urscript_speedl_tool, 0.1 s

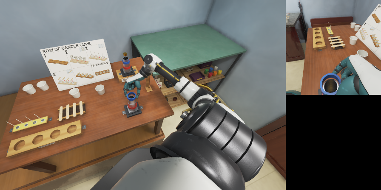R -69 564 438, -11 82 -57, -98 0 19, 32, tips 15 14 124, 15 75 125, 6 45 63, -10 43 56, -22 41 51. Base. Head -45 52. Camera 721, 0 79 62, 100 0 0

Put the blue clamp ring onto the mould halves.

speedl(in_tool([-0.017, 0.006, 0.034, 0.00, 0.00, 0.00]), a=5)
rq_move(212)
set_thumb([0.000, 0.000, 0.000])
set_index([0.000, 0.000, 0.000])
set_middle([0.000, 0.000, 0.000])
set_ring([0.000, 0.000, 0.000])
set_little([0.000, 0.000, 0.000])
set_base([0.000, 0.000, 0.00])
set_head([0.00, 0.00])
